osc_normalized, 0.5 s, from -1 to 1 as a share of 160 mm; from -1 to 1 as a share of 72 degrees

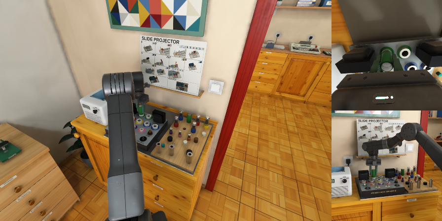R 745 -200 97, 0 0 -100, -76 -65 0, 30. Base. Camera -86 -35 688, 75 -31 -58, -38 -92 0

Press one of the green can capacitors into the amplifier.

[0.000, 0.000, 0.000, 0.000, 0.000, 0.000, 0.24, 0.000, 0.000, 0.000]
